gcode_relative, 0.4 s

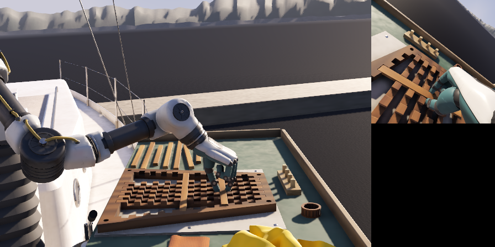R 478 -560 34, 3 2 -100, 80 -60 1, 4, tips 15 33 125, 16 59 126, 7 45 64, -10 42 57, -22 41 52. Base. Camera -212 -1449 448, 54 81 -21, 83 -56 -5

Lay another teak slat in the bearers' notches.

G91 G1 X0.3 Y0.2 Z-0.5 A0.2 B0.3 C0.0 S0.0
M100 (thumb) 1.0 -1.0 0.0
M100 (ring) -0.3 1.2 -1.2
